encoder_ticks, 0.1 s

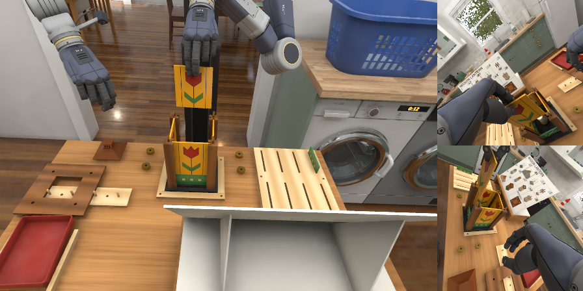R joints 76 81 -109 109 85 -39 -18, 426 -224 217, 1 -1 -100, 67 74 0, 14, tips 15 32 125, 24 61 125, 6 62 125, -10 40 66, -21 39 59. L joints 7 37 -70 123 -10 -113 60, 391 2 301, 19 0 -98, -98 0 -19, 0, tips 14 -42 124, 23 -53 126, 6 -54 125, -10 -42 56, -22 -42 51. Torso joints 755. Base. Camera 973 46 577, -74 4 -67, 0 100 6
2914,2969,812,3286,3017,1599,1848,14,15,32,125,24,61,125,6,62,125,-10,40,66,-21,39,59,2126,2466,1249,3442,1938,758,2735,0,14,-42,124,23,-53,126,6,-54,125,-10,-42,56,-22,-42,51,755,0,0,2048

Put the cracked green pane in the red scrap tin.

2918,2978,813,3301,3044,1594,1823,15,15,32,125,24,62,125,6,62,126,-10,40,67,-21,39,59,2126,2466,1249,3441,1938,759,2735,0,23,-88,91,17,-26,110,3,-29,108,-11,-42,56,-22,-42,51,756,0,0,2048
